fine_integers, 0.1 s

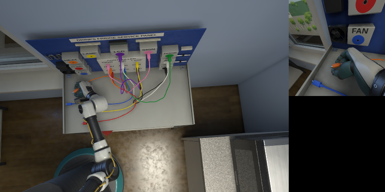R 527 -319 13, 23 65 -73, 95 -32 2, 11, tips 17 29 124, 15 67 125, 7 43 74, -10 40 66, -22 39 60. Base. Camera 142 -557 1270, 16 -7 -98, -41 -91 0
52677,-31938,1321,-20987,-15093,-8477,1139,1673,2852,12445,1531,6654,12531,658,4329,7367,-962,4005,6586,-2163,3932,5969,0,0,0

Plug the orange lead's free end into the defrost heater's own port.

51874,-31958,1167,-19787,-16181,-7907,1521,1184,2453,12510,1520,6639,12526,653,4330,7377,-967,3999,6532,-2142,3912,5904,3,11,4
